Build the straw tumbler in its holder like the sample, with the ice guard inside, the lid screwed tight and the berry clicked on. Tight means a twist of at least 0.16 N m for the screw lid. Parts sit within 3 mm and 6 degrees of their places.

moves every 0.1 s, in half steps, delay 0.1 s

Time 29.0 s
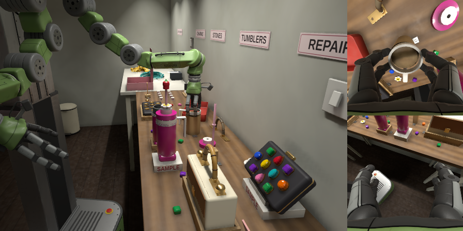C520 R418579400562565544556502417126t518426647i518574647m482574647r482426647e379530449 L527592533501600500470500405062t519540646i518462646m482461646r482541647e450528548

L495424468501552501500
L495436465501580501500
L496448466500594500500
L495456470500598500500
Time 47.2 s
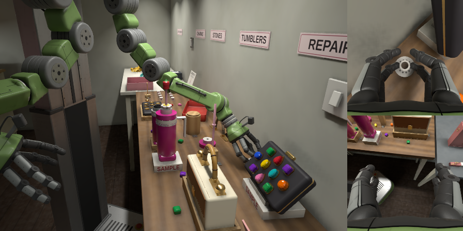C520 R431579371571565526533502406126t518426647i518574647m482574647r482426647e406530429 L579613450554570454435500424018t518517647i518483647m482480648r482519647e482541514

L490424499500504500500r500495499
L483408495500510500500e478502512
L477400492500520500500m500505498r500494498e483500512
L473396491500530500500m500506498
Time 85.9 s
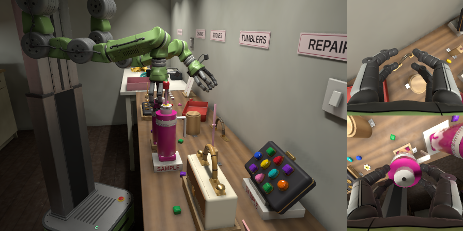C520 R487571495500600501478501402061t518461646i518538646m482538646r482462646e410520497 L548566540564570469457500410030t518523647i518477647m482477647r482523647e435538582

R476474505i501485498m501485498r501515498
R470488505i501485498m501485498r501515498
R475496504i501484498m501485497r501514498
R484500502i501484498m501485497r501514498
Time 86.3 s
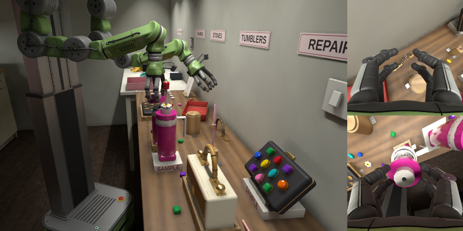C520 R482567496500600500478500402061t518461646i518539646m482538646r482463647e405518498 L547566540564570469457500410030t518523647i518477647m482477647r482523647e435538582

R492500500
hold
hold
hold
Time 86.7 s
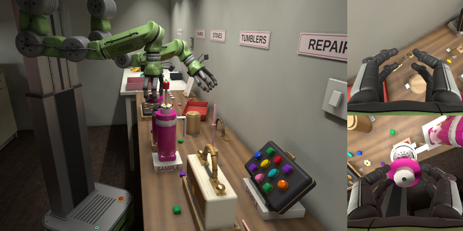C520 R481567496500600500478500402061t518461646i518539646m482538646r482462647e405518498 L548566540564570469457500410030t518523647i518477647m482477647r482523647e435538582

R496498502
hold
hold
hold
R514508497504500501500
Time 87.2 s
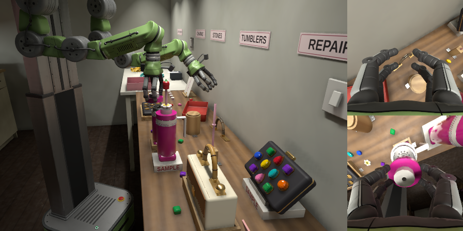C520 R481567496500600500478500402061t518461646i518539646m482538646r482462647e405518498 L548566540564570469457500410030t518523647i518477647m482477647r482523647e435538582

R527516495507500501500
R525520494508500500500
R517516497
R508512497503500500500
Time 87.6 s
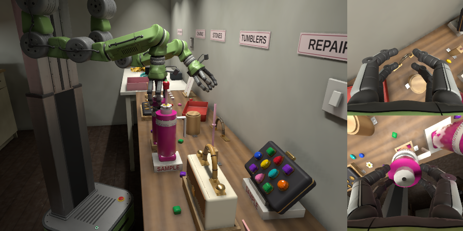C520 R486571495499600505478505403061t518461646i518539646m482538646r482462647e410519497 L548566540564570469457500410030t518523647i518477647m482477647r482523647e435538582

R504506498
R500504500501500499500
hold
hold
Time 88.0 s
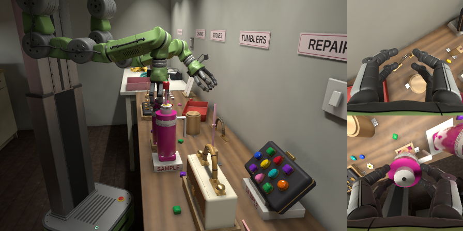C520 R487572495499600506478506403061t518461646i518539646m482538646r482462647e411520496 L548566540564570469457500410030t518523647i518477647m482477647r482523647e435538582

R499504499
R499510499
R499514499
R497514500
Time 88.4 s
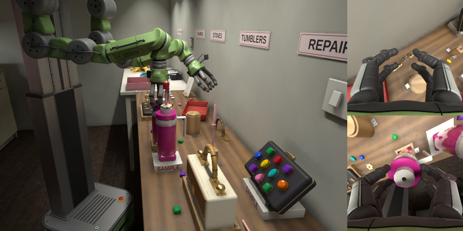C520 R487573495500600506478506403061t518461646i518539646m482538646r482462646e411520496 L548566540564570469457500410030t518523647i518477647m482477647r482523647e435538582

R497512500
R497504500
hold
hold
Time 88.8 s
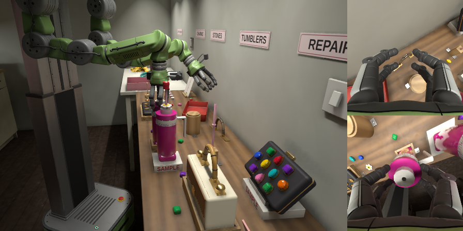C520 R487575495500600506478506403061t518461646i518538646m482538646r482462646e410521496 L547566540564570469457500410030t518523647i518477647m482477647r482523647e435538582

R497504500500528500500
R497504500500558500500
R497504500501586501500
R496504499501604501500
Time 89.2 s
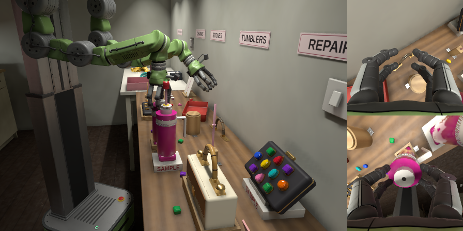C520 R487575495502600506453506412061t518461646i518538646m482538646r482462646e410523496 L548566540564570469457500410030t518523647i518477647m482477647r482523647e435538582

R496504499500614500500
R497504500500616500500
R497504500500616500500
R497504500500616500500
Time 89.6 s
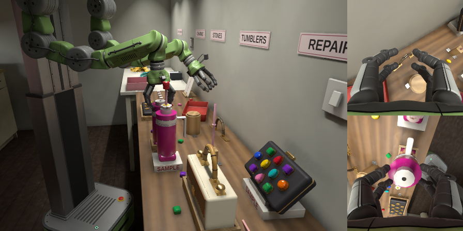C520 R487575495505600503404506474061t518461646i518538646m482538646r482462646e408528497 L548566540564570469457500410030t518523647i518477647m482477647r482523647e435538582

R499504501500618500500
R499504501500616500500e503508503
R497504500501616499500
R499504499501616499500
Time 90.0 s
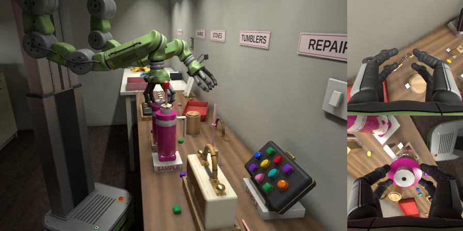C520 R487575495506600498423506563061t518461646i518538646m482538646r482462646e408531498 L548566540564570469457500410030t518523647i518477647m482477647r482523647e435537582

R499504499500616500500
R499502499500616500500
R499504499500618500500
R499504499500618500500
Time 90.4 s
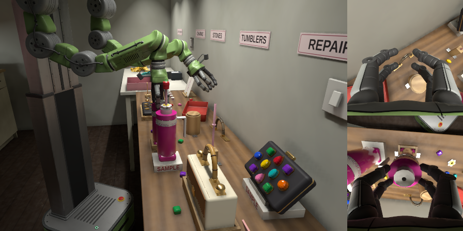C520 R487575496503600495485506599061t518461646i518538646m482538646r482463646e410533499 L548566540564570469457500410030t518523647i518477647m482477647r482523647e435537582

R497502497500616500500
R498502496500616500500
R498502496500616500500e517498497 Le504508498
R497502497500616500500e511490497
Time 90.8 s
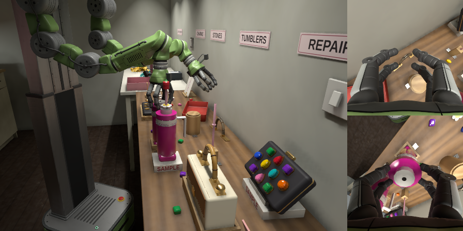C520 R487575495498600495564505577061t518461646i518538646m482538646r482463646e414534499 L548566540564570469457500410030t518523647i518477647m482477647r482523647e435537582

R496502496500616500500
R496502496500618500500e508490494 Le503500500
R497502497500616500500e507490496
R496502499500612500500
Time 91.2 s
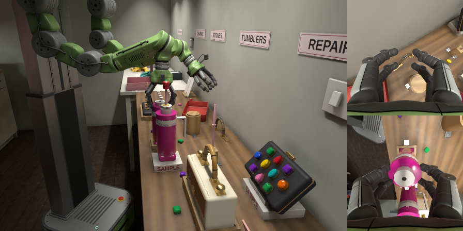C520 R487575495494600499600506493061t518461646i518538646m482538646r482463646e416532498 L548566540564570469457500410030t518523647i518477647m482477647r482523647e435539582

R494502497500592500500
R496502496500568500500
R496502499500536500500
hold
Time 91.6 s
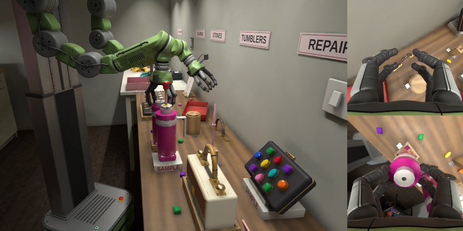C520 R487575495494600502584506446061t518461646i518538646m482538646r482463646e416534497 L548566540564570469457500410030t518523647i518477647m482477647r482523647e435539582

R496502499
R496502499500500500500
hold
Rt500509499i501488499m501489499r501511499
Rt500503500i500496500m500496500r500504500
Rt500499500i500501500m500501500r500499500
Rt500499500i500501500m500501500r500499500
Rt500498500i500502500m500502500r500498500
Rt500498500i500502500m500502500r500498500
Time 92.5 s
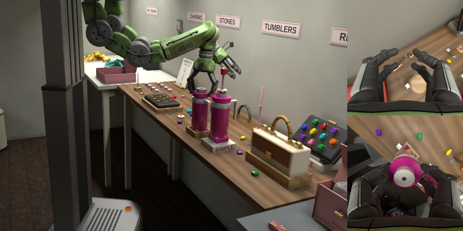C518 R537597628494600500594506467066t519459646i518541646m482540646r482461646e468556611 L584588687570570487482500402030t518523647i518477647m482477647r482523647e464561699

Rt500494500i500505500m500506500r500493500
Rt500492500i500507500m500507500r500491500
Rt500495500i500505500r500493500
Rr500497500
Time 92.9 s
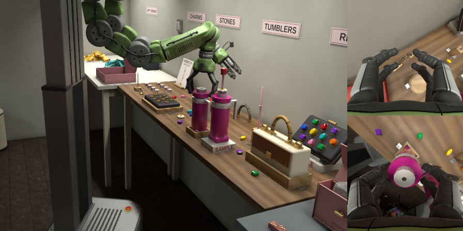C518 R537598628494600500594506468079t519452646i518547647m482547646r482453647e468556611 L584588687570570487482500402030t518523647i518477647m482477647r482523647e464561699

Rt500501500m500501500
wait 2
R499498498500472500500
R497498499500442500500
R497498499500416500500
